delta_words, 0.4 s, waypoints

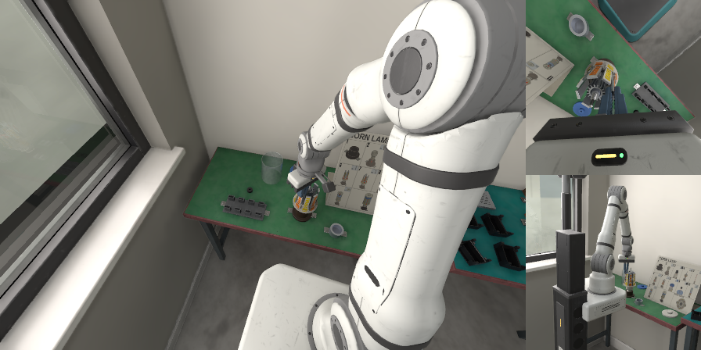R 131 613 392, 0 100 0, -83 1 -56, 4. Base. Camera 1547, 0 80 60, 100 0 0

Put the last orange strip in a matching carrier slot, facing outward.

R down 9 tipaway 0 close 4 B500500500
